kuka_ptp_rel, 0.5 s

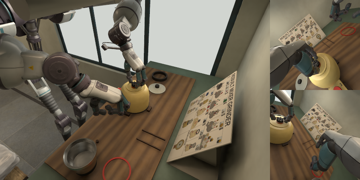R joints 124 54 -119 104 79 -38 26, 745 -215 197, 0 0 -100, 86 51 0, 22, tips 24 29 133, 25 88 135, 9 54 93. L joints 115 39 -110 113 53 -60 77, 695 45 172, -1 0 -100, -98 21 1, 33, tips 21 -31 153, 34 -84 154, 9 -85 154. Torso joints 518. Base. Camera 1026 -508 629, -40 67 -62, 87 50 -2

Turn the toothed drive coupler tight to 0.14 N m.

R: PTP_REL {A1 0.03, A2 -0.06, A3 0.00, A4 0.04, A5 -0.09, A6 -0.05, A7 0.14}
R: GRIP(21.7)
L: PTP_REL {A1 -3.47, A2 -12.71, A3 4.54, A4 -9.15, A5 11.28, A6 -36.24, A7 48.76}
